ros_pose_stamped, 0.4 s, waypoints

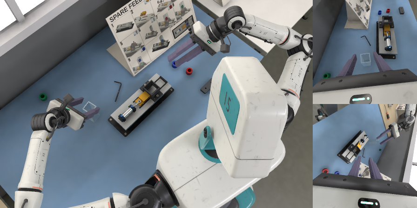R 424 -116 248, 19 69 -69, 50 54 68, 30. L 483 231 120, 27 -58 -77, -90 -43 1, 66. Base. Camera 0 277 1197, 30 -24 -92, -53 -85 4
right_pose: {position: {x: 0.4238, y: -0.1163, z: 0.2479}, orientation: {x: -0.275, y: -0.878, z: -0.391, w: 0.016}}
right_gripper: {position: 0.0303}
left_pose: {position: {x: 0.4829, y: 0.2311, z: 0.1204}, orientation: {x: 0.797, y: -0.499, z: 0.287, w: 0.184}}
left_gripper: {position: 0.0664}
base: {forward: 0.0000, left: 0.0000, turn_left: 0.000}

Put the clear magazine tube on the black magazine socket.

right_pose: {position: {x: 0.4236, y: -0.1163, z: 0.2478}, orientation: {x: -0.276, y: -0.878, z: -0.390, w: 0.015}}
left_pose: {position: {x: 0.4835, y: 0.2292, z: 0.0752}, orientation: {x: 0.797, y: -0.498, z: 0.288, w: 0.183}}
base: {forward: -0.0001, left: 0.0000, turn_left: 0.000}
